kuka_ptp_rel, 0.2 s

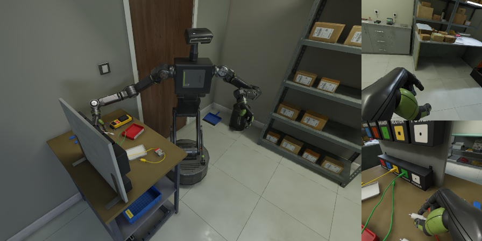R joints -12 53 47 49 94 -76 -31, 302 -660 60, 24 57 -79, 92 -39 0, 1, tips 16 36 125, 16 58 126, 6 45 64, -10 42 57, -22 41 52. L joints 22 61 -22 134 25 -79 115, 484 270 242, 55 -45 -70, -63 -77 0, 19, tips 15 -23 124, 15 -71 125, 7 -44 74, -10 -40 66, -22 -39 59. Torso joints 457. Base. Camera 1308 -200 909, -80 8 -60, 7 100 3

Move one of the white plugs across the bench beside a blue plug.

R: PTP_REL {A1 -2.63, A2 -1.04, A3 2.14, A4 4.57, A5 -1.63, A6 5.50, A7 7.85}
R: GRIP(0.0)
R: SET_ring({ring_x 0.2, ring_y -0.7, ring_z 1.0})
L: GRIP(19.0)
